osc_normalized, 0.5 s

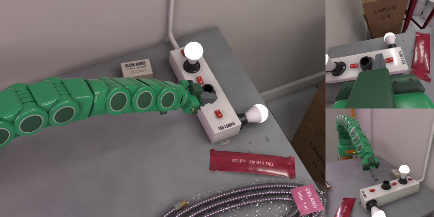R 1071 -10 876, 84 -2 -53, -1 -100 1, 0. Camera 561 -726 2169, 23 48 -84, 92 -39 3

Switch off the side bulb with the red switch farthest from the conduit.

[0.079, -0.186, -0.086, 0.000, 0.000, 0.000, 0.99]
